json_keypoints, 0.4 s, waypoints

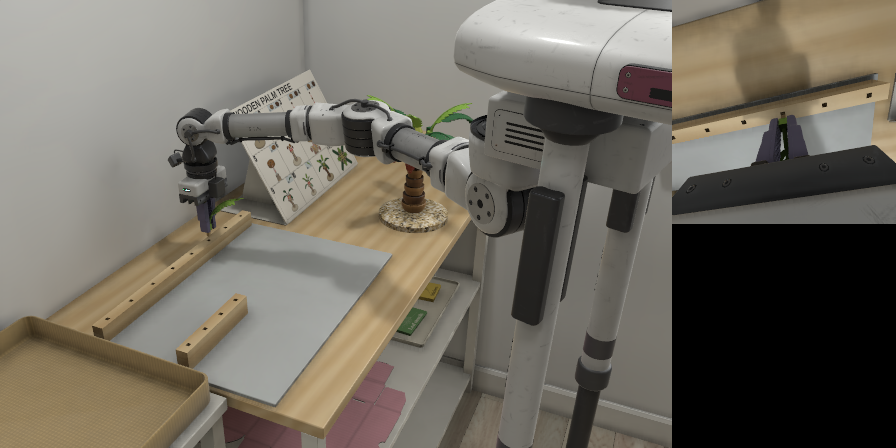R 917 32 82, -1 0 -100, 26 -97 0, 11. Base. Camera -159 865 774, 57 -68 -46, -76 -64 -1
{"arm": {"points": [918.2, 32.5, 201.6, 913.0, 46.8, 81.5, 921.0, 16.9, 81.6]}, "base": [0.0, 0.0, 0.000]}

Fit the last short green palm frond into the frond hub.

{"arm": {"points": [872.8, -59.2, 328.9, 866.3, -52.8, 208.8, 877.6, -69.3, 209.0]}}
